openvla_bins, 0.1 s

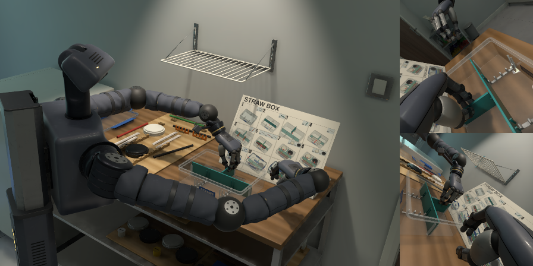R 266 169 1527, -21 57 79, -26 -82 52, 26, tips 15 26 124, 24 67 125, 6 67 125, -10 40 66, -22 39 59. L 111 132 1705, 2 92 38, -81 -21 55, 0, tips 15 -38 124, 24 -52 125, 6 -52 125, -10 -43 56, -22 -42 51. Base. Camera 1705, 6 -90 -43

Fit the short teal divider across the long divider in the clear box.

128 128 128 128 128 128 70 128 128 128 128 128 128 128 128 128 128 128 128 128 128 128 128 128 128 128 128 128 1 128 132 129 129 126 129 128 125 129 128 128 128 128 128 128 128 128 128
